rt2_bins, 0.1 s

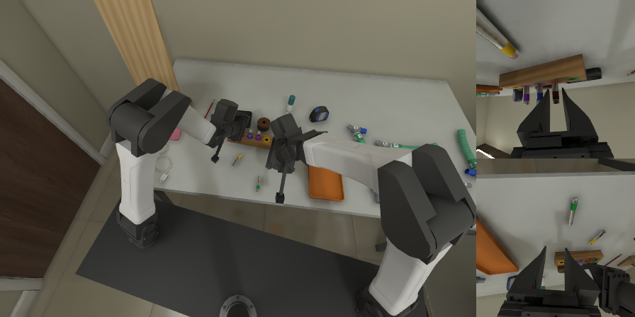R 378 -5 82, 40 18 -90, -7 98 17, 34. L 514 154 54, 77 -26 -59, 31 95 -1, 23. Camera 19 19 730, 49 14 -86, 28 -96 0

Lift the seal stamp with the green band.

0 119 136 125 122 118 130 141 125 130 135 129 125 125 147
